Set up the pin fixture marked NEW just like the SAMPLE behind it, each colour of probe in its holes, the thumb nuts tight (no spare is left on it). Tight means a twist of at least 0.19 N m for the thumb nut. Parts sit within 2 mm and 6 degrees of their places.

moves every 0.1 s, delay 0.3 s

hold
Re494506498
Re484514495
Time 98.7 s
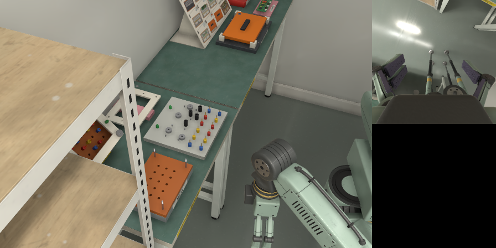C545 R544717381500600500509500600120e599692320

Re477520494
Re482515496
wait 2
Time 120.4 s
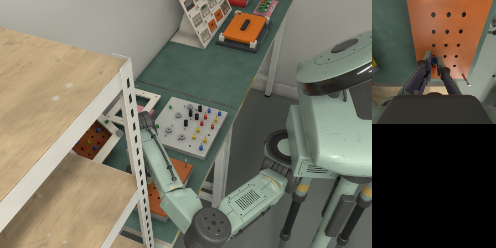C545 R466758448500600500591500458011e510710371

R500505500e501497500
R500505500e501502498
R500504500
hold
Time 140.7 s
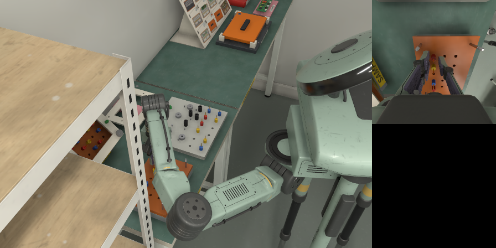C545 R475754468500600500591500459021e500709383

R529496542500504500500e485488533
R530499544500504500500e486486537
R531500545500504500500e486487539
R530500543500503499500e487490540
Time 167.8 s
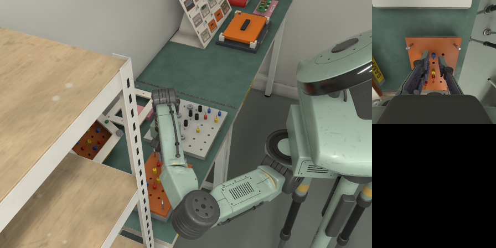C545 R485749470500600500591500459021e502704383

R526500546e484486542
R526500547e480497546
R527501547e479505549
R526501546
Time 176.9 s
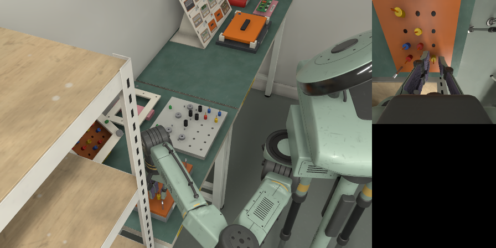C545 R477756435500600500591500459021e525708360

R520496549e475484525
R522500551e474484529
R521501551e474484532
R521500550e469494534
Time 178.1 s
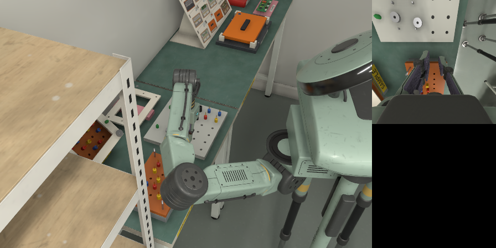C545 R500747490500600500591500459021e493697403

R521500551e493496555
R521499550e493506557
R522500551e496509558
R521502550e502503555
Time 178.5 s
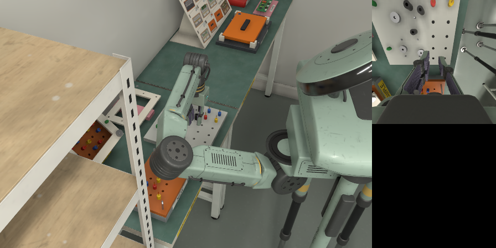C545 R509748511500600499591500459021e488697427

R519502546
R516508538
R511518529
R507526519
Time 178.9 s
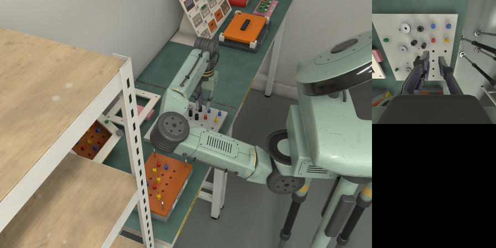C545 R518748532500600499591500459021e488698450

R503529509e498511508
R501526503e497509501
R500519500e497507498
R500511499
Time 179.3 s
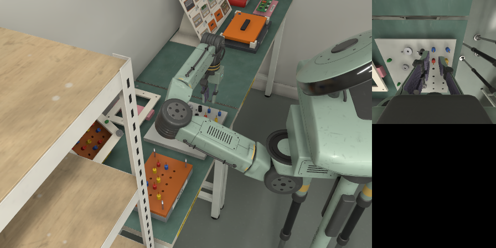C545 R523756543500600500591500459021e489703459

hold
hold
hold
hold
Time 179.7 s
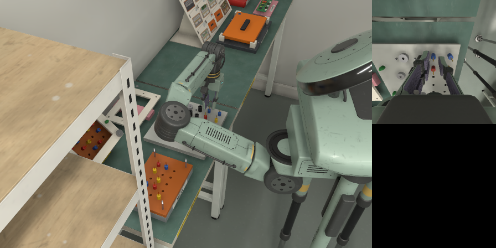C545 R523763543500600500591500459021e488705459

hold
R499506500
R499512500
R500514500
R500511500
R500506500
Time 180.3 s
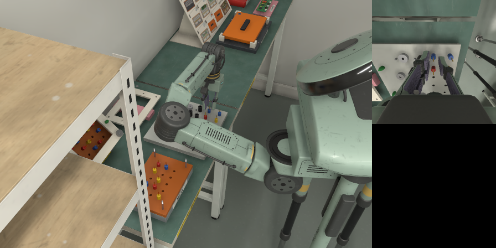C545 R523764543500600500591500459021e488706459

hold
hold
R500500500500500500479
hold
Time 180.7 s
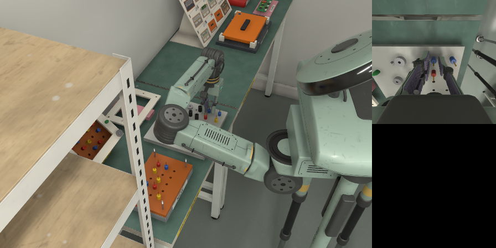C545 R523768543500600500591500459021e487708459

hold
hold
hold
hold
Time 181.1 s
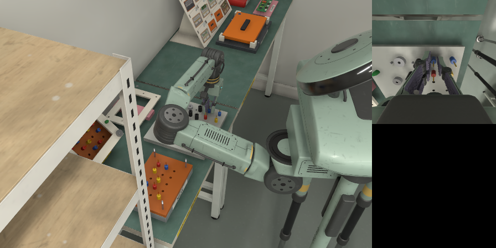C545 R523768543500600500591500459011e487708459

hold
hold
hold
hold
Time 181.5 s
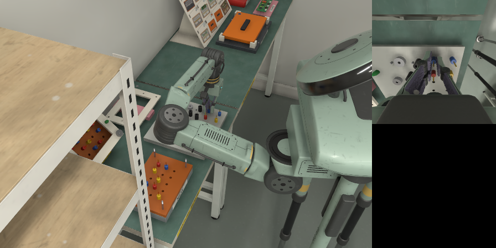C545 R523768543500600500591500459010e487708459

R500493500
R500484500
R500470500e505484499
R499460499e506480498
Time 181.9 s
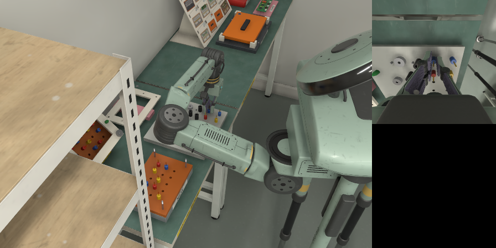C545 R523767543500600500591500459010e487707459

R497456494e505480493
R494461485e503482485
R488471470e498488470
R483484458e494496457
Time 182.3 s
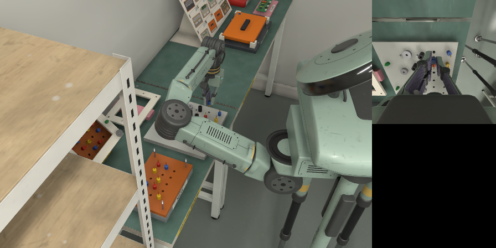C545 R522752542500600501591501459010e489700458

R479494451e493502449
R478499448e495505447
R478501447e497508445
R478501446e500511444
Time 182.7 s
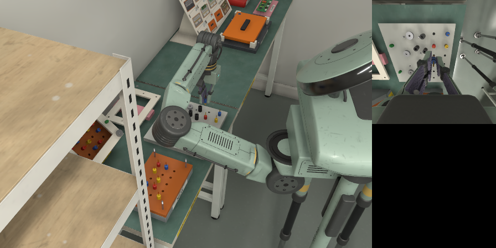C545 R516744526500600501591501459010e488697441

R478501447e504512445
R477501447e508512446
R478500447e512511446
R478500446e521501444
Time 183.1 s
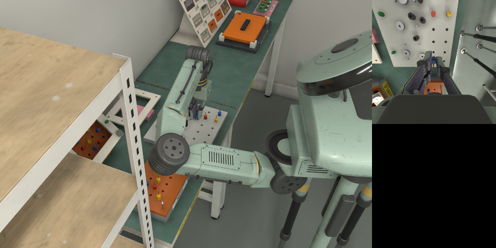C545 R506744504500600501591501459010e487702418

R478501446e525501445
R478501446e531497446
R477500447e533498451
R478500448e531503457
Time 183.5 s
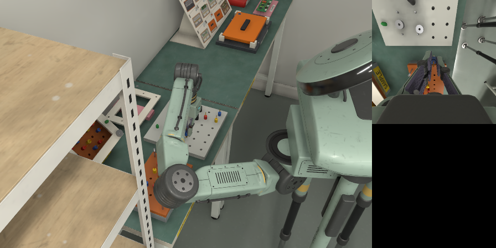C545 R497744483500600501591501459010e495704394

R479501450e532502462
R481502455e532497468
R485508464e524502477
R489516473e515511483
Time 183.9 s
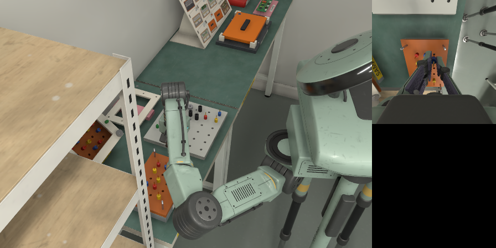C545 R488744461500600501591500459010e508705375

R493524484e507516488
R497527493e502516493
R500523498e500511497
R500515499
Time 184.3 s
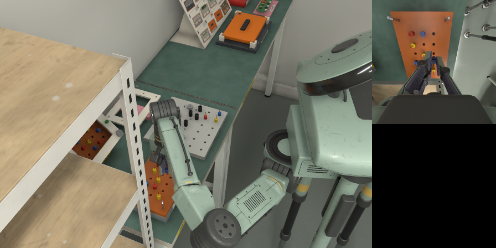C545 R483750449500600501591500459010e516708367

R500506500
hold
hold
hold
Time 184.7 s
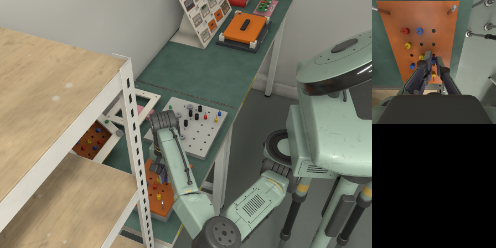C545 R483757448500600500591500459010e516712366

R500500500
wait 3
R499501500
R499503500
R500504500
R500505500
R500505500
R500505500
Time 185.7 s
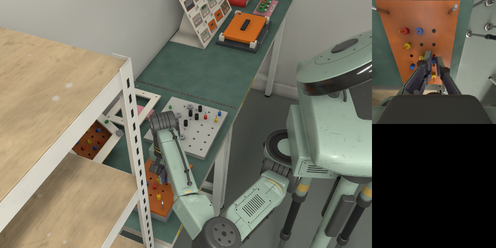C545 R482758448500600500591500459010e515712366

R500505500
R500505500
R500505500
R500504500
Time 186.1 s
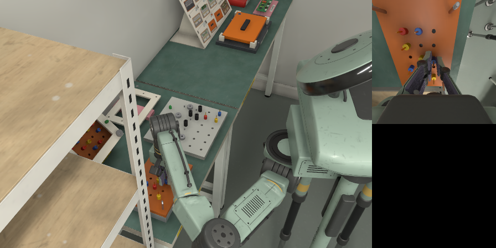C545 R482760448500600500591500459010e515714365

hold
hold
R500501500500500500511
hold
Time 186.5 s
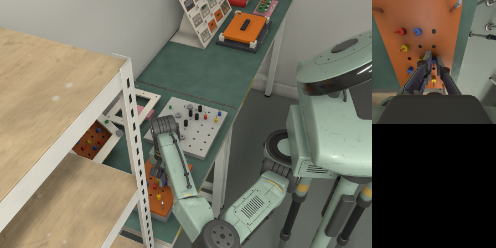C545 R482762448500600500591500459010e515714365

hold
hold
R500498500
R500493500
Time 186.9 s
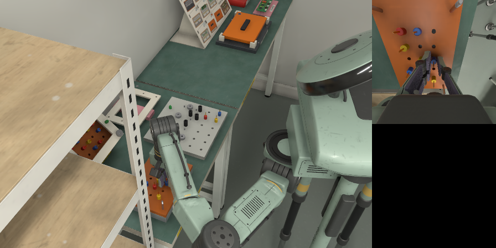C545 R482762448500600500591500459021e515715365

R500486500
R501474502e500484505
R502466506e499477508
R508471520500499500500
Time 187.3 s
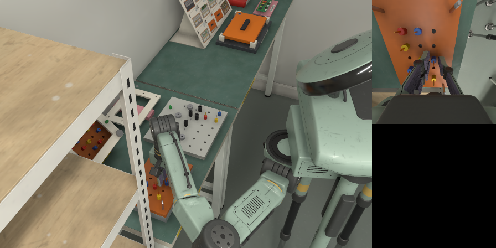C545 R482759448500600500591500459021e515714365

R514483535500498500500
R519492546500497500500e476481531
R520498548500497499500e476481534
R521500550500497499500e476481539
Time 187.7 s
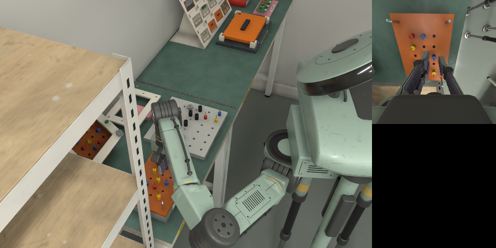C545 R486748456499600500592501461021e512705371

R520501550500497500500e476485541
R521500551501497500500e471498545
R521500549501497500500e472502548
R521500551501497500500
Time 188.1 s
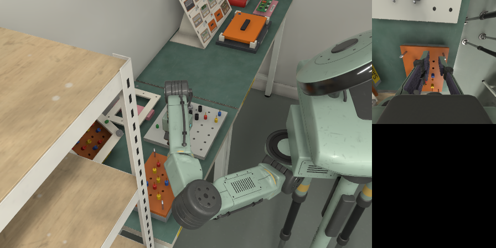C545 R494747477500600499594500465021e502697388

R520500550500497500500e478503552
R521500550501497500500e481504555
R520501549501497500500e488498552
R520500550501497500500e491500554
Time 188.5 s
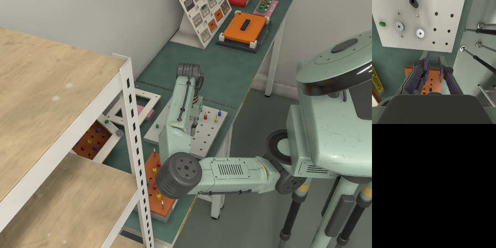C545 R503747498500600499595500469021e491697409

R521500550501497500500e492507557
R519502547501497500500
R517505542501497500500
R514514533
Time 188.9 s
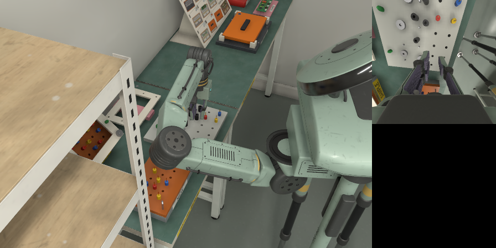C545 R512747518500600500596500473021e487698432

R509523523
R505528513e498510512
R502528505e497510503
R500522500e497509500
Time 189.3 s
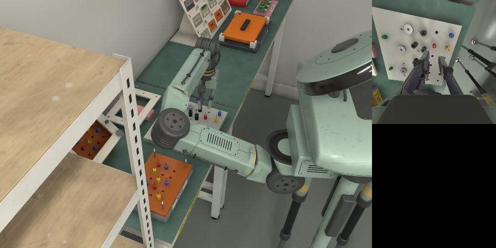C545 R518753532500600500597500476021e487700448

R500515499e498506500
R500507500500499500500
hold
R500500500500500500500
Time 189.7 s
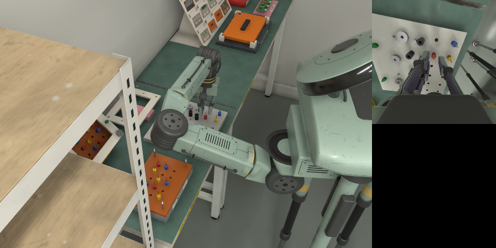C545 R519762534500600500597500476021e486704449

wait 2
R500506500
R500512500
R500513500
R500511500
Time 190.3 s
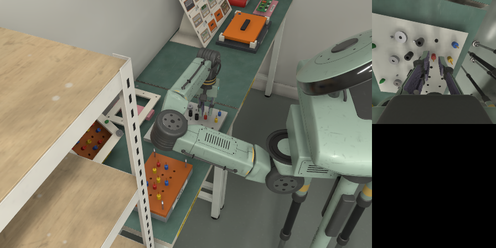C545 R519763534500600500597500476021e486704450

hold
hold
R500500500
R500500500500500500479
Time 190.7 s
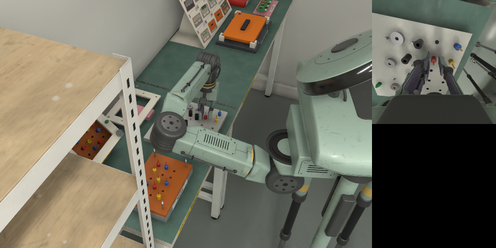C545 R519768534500600500597500476021e485707450

hold
hold
hold
hold
hold
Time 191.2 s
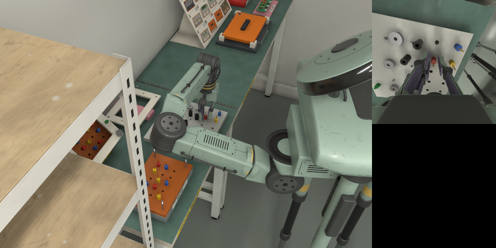C545 R519768534500600500597500476013e485707450

hold
hold
hold
hold
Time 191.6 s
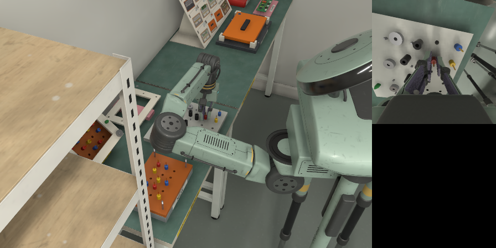C545 R519768534500600500597500476010e485707450

R500494500
R500485500
R500472500e504486498
R500462499e506481497
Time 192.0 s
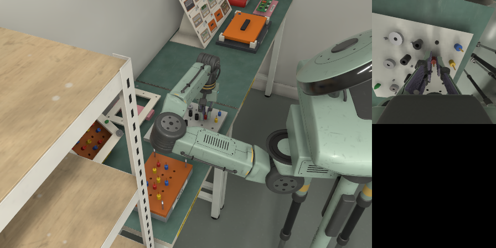C545 R519768534500600500597500476010e485706450

R498458495e506480493
R495460488e505482487
R489470475500501500500
R484481462500503500500
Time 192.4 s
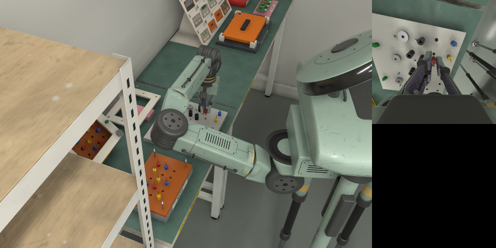C545 R519755533500600500597500476010e487700448

R480492452499504500500
R479498449499504500500e499508448
R479501450499503500500e502509447
R479501449499503500500e504512447
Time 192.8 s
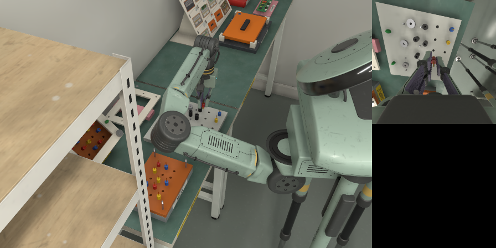C545 R513744522500600501596500474010e487698433

R479500449499503499500e507514448
R478500448499503499500e512512447
R479501449499503500500e521500447
R480501450499503500500e524500448
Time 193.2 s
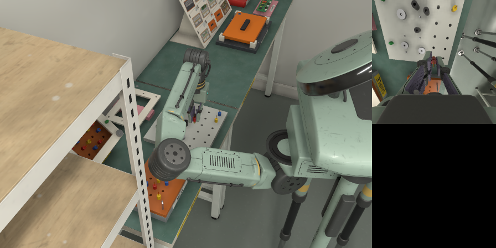C545 R505744501500600501595501469010e488703411

R479500449499503500500e528499450
R479500449500504500500e531500453
R480501452500504500500e530502459
R483503457499503500500e530497465
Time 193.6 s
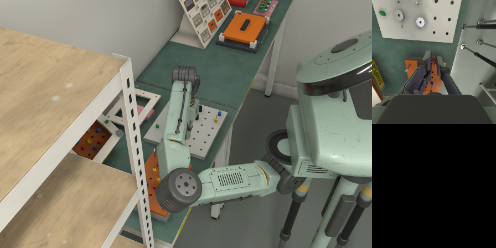C545 R496744479500600500594500465010e498704389

R486510467499502500500e524498475
R490517476
R494524486
R497526494
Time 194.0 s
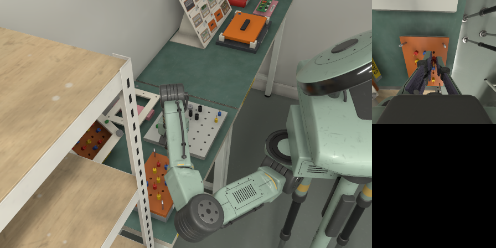C545 R488745460501600500592500460010e510704374

R499522498
R500515499
R500506500
hold
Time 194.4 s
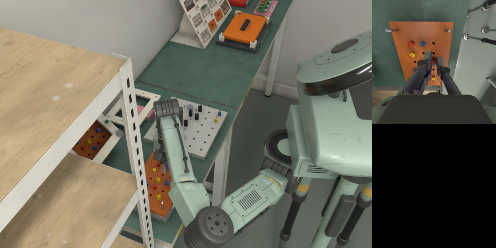C545 R485754455501600500592500460010e511710370

hold
hold
hold
R500501500
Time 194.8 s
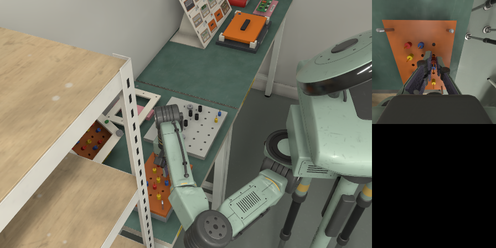C545 R485757455500600500592500460010e511711370

hold
R500503500
R500504500e502497499
R500505500e501500499
R500504500e501501498
R500505500
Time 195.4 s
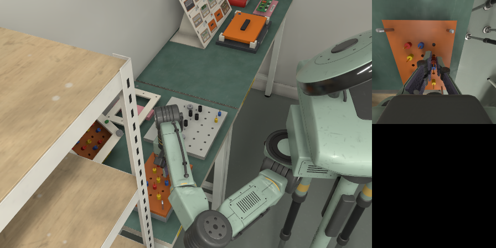C545 R485758455500600500592500460010e511711370

R500505500
R500505500
R500505500
R500504500
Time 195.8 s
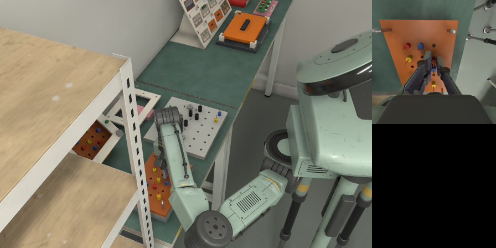C545 R485760455500600500592500460010e511712370

hold
hold
R500501500500500500511
hold
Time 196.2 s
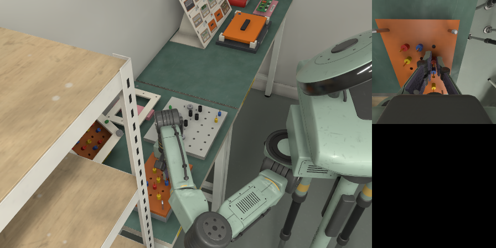C545 R485762455500600500592500460010e511713369

hold
hold
R500499500
R500493500
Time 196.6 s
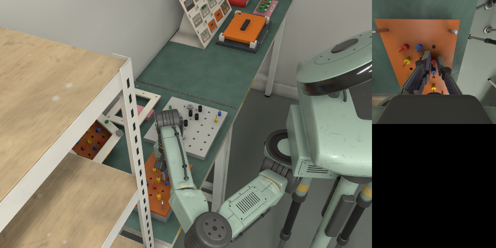C545 R485762455500600500592500460021e511713369

R500486500
R500475501
R501467506e499481507
R504471520e490478518
